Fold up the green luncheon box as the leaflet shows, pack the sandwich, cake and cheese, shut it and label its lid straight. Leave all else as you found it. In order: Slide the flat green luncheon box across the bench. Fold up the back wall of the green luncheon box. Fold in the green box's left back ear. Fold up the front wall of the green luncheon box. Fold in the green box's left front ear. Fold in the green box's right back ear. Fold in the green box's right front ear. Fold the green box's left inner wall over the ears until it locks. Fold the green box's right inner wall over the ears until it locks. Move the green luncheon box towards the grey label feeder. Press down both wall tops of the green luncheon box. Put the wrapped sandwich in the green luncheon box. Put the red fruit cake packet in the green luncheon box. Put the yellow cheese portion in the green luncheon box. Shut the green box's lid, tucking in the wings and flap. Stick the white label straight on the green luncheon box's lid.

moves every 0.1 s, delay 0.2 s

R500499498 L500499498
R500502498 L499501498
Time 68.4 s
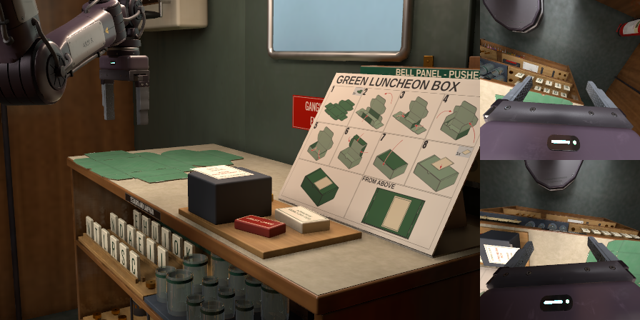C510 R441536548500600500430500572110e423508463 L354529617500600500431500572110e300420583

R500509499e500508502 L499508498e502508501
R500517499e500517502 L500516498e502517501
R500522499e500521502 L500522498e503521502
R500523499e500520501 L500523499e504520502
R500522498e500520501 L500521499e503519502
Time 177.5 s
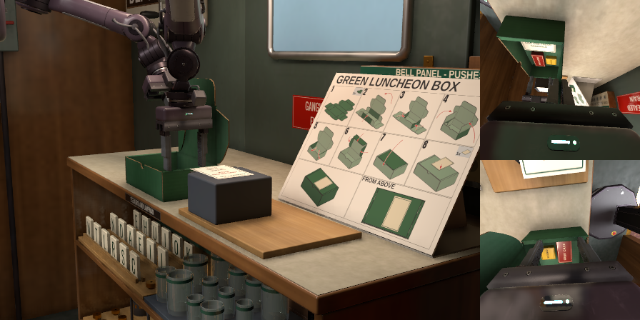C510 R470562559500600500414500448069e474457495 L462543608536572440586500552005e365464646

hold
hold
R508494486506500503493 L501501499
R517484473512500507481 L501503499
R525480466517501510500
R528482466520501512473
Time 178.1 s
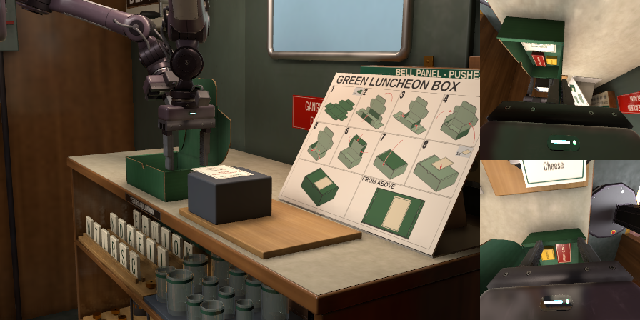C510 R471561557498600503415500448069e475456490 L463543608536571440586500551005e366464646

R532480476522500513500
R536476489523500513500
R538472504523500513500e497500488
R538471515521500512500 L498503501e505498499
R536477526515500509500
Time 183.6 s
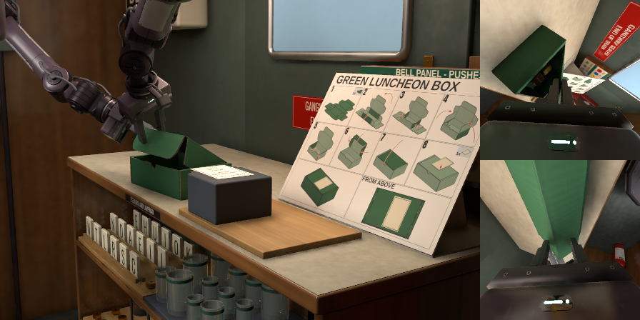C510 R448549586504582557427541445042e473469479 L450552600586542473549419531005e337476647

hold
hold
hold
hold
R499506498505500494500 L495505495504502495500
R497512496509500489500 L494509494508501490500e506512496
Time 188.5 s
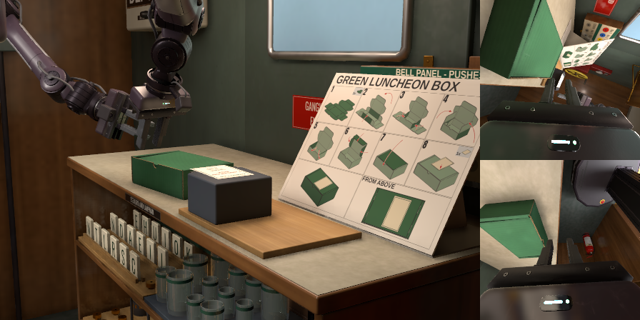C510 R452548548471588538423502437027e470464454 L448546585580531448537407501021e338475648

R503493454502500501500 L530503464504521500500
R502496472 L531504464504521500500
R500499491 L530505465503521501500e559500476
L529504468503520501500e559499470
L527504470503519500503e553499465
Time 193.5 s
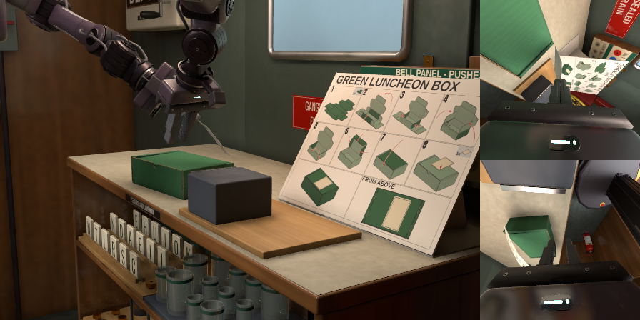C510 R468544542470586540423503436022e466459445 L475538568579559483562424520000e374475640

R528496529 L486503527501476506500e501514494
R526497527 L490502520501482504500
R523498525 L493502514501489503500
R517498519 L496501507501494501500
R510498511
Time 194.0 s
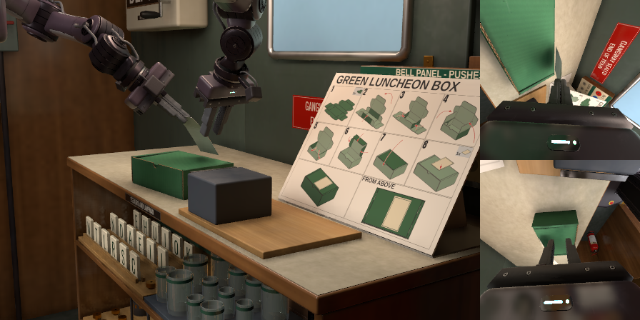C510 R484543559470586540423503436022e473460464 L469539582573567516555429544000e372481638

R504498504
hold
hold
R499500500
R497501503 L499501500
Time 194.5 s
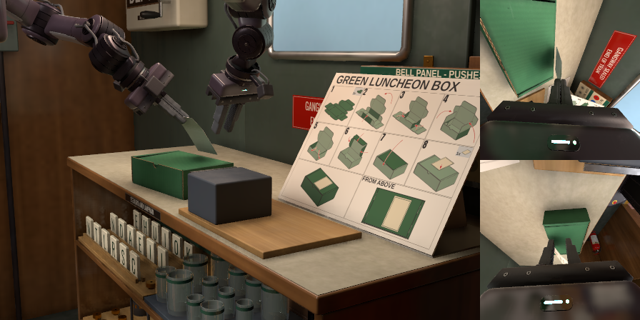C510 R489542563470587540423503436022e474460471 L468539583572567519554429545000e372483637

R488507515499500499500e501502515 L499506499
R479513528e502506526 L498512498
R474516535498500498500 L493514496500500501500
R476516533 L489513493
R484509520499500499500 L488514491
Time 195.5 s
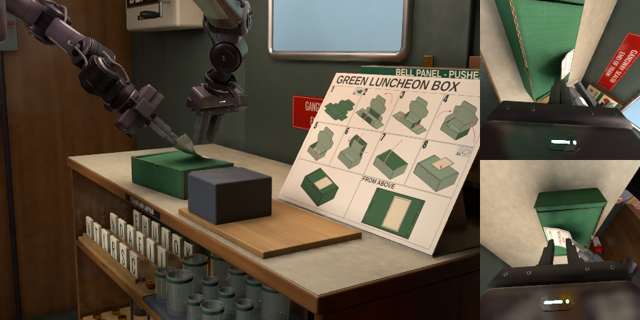C510 R478550579472588538423503436022e474464484 L463552578571568520555430545000e375483636

L497510499
L498503500
hold
hold
hold
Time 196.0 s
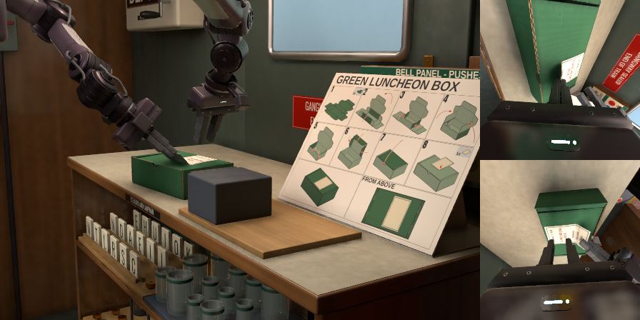C510 R478550578472588538423503436022e474464484 L462558577571568519555430545000e378482634

R498499500
hold
hold
R498499500
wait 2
R489509511497500497500
R481519521495499495500
R479521522495499495500
R485519516496500496500
R491516508498500498500
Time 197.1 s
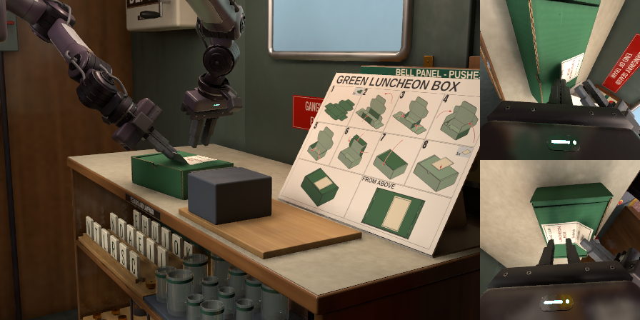C510 R474554583475591534424504435022e473466491 L462558577571568519555430545000e378482634

R496513501 L499500499500500499510
R499508498 L499500499500500499509
hold
R499505498499500500500
hold
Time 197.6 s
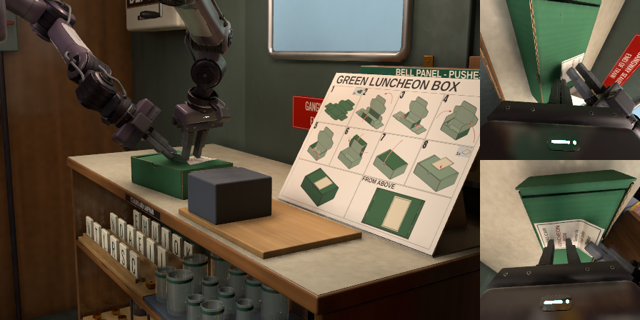C510 R470561588478592531424504435022e471469498 L461559577572567519554429545000e378481634

hold
hold
L500499500
L498498500
L489490498
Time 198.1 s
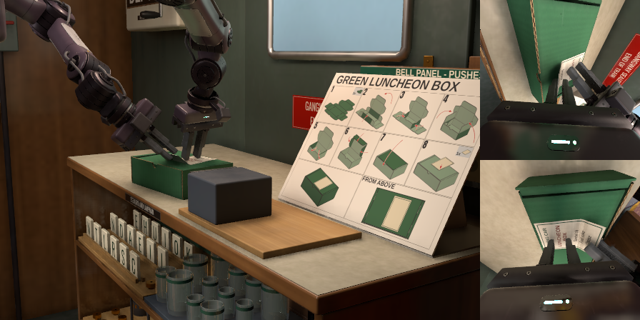C510 R470561588478593531424504435022e471469498 L461559577572567519554429545009e378482634

L479481498500500500515
L472479510e480486517
R499503498 L468481525500500500532e473475523
R497499496 L467482533e467468525
R494494493 L469483531e466469521
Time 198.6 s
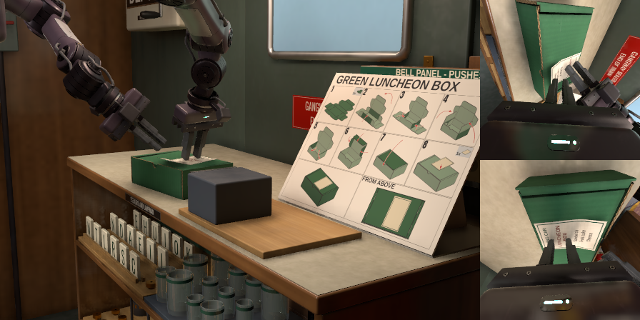C510 R470561588478593531424504435022e471469498 L453552578572567519554429545009e373478639

R483493485e504496484 L480489518e478481511
R474496477e504498478 L492496504e493494503
R481505481 Le499501500
R493511492
R499508500
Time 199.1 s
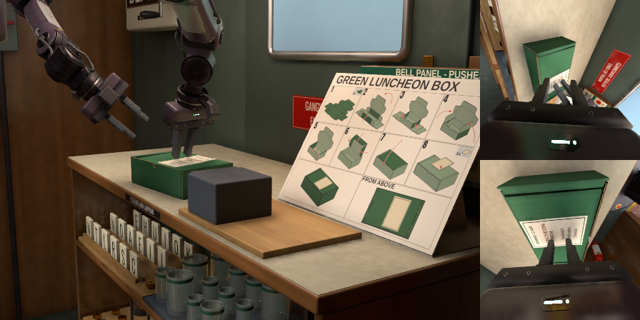C510 R463560582479593530424504435022e473468491 L441545590572567519554429545041e360466648

hold
hold
hold
hold
hold
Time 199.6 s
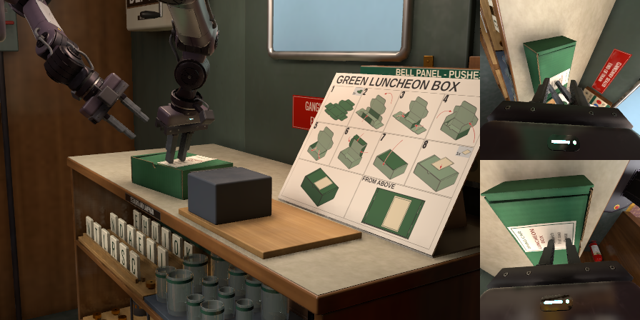C510 R462562580478593530424503435022e473469490 L441545590572567519554429545041e360466647

hold
L500501501
hold
R499504501 L500500501
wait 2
R504485496501500500508 L495496505500500500519
R510467489501500501532 L491492510500500500539
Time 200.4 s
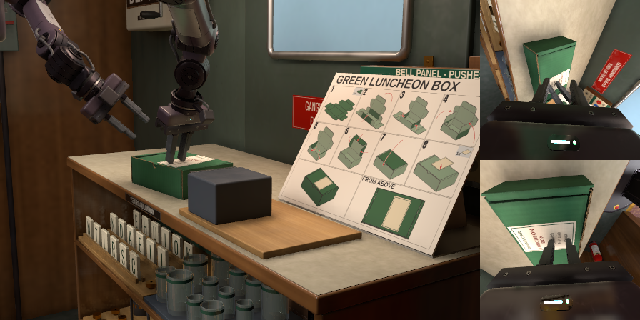C510 R462562580478593530424503435022e473469490 L442546590572567519554429545041e360466647

R520464479502500502500 L489489510
R526474469503500502540 L488490510500500500540e482489505
R529480466504500502536 L489490510500500500540
R529482468503499503540 L490491509500500500537
R526484471502499503500e499488479 L494495506e486500500
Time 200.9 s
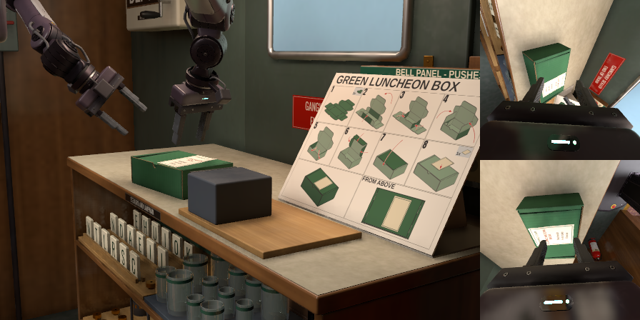C510 R472549570476591534424504436061e475463478 L437541596571567519555430546070e352462650

R523485475502500502518
R518488481502500501500
R511493487
R504497493
R500499498500500500500
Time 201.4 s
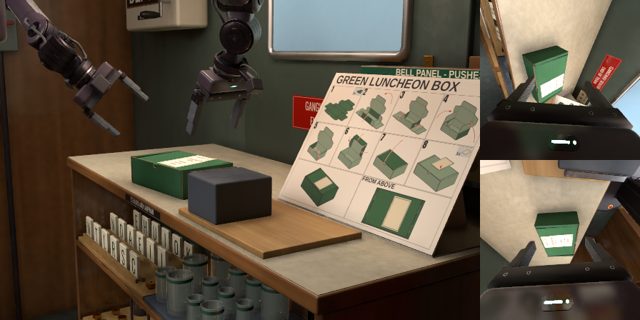C510 R485541557472588538424504435100e474458465 L435539598571568519555430546100e346461651

L498500500
hold
hold
hold
hold
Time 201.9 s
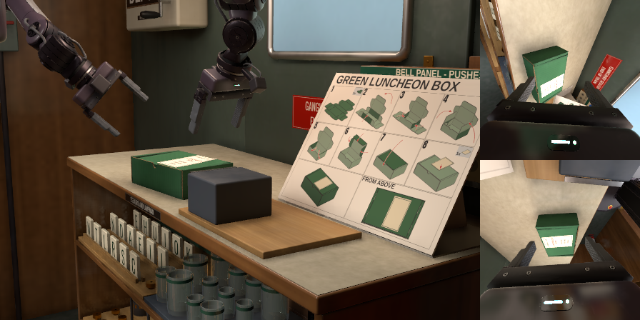C510 R485541556472588538424504435100e474457464 L435539598571568519555430546100e346461651

hold
hold
hold
hold
hold
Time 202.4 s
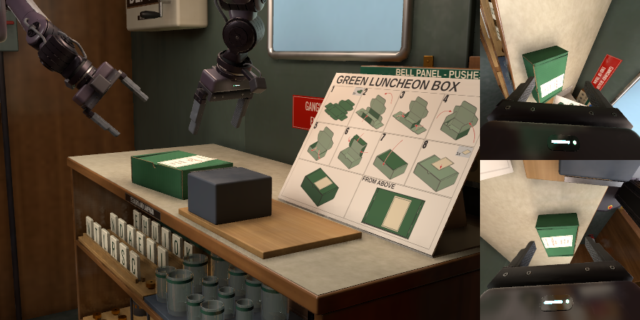C510 R485541556472588538424504435100e474458464 L435539598571568519555430546100e346461651

hold
hold
hold
hold
hold
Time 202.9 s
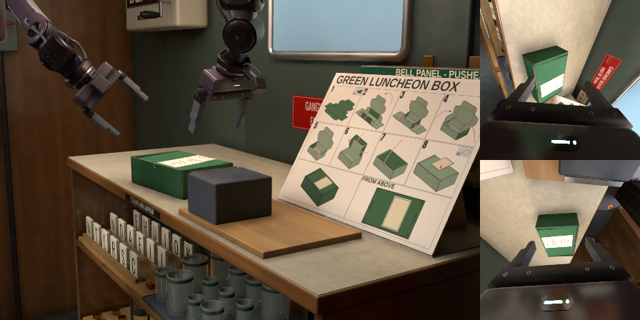C510 R485541556472588538424504435100e474458464 L435539598571568519555430546100e346461651

done
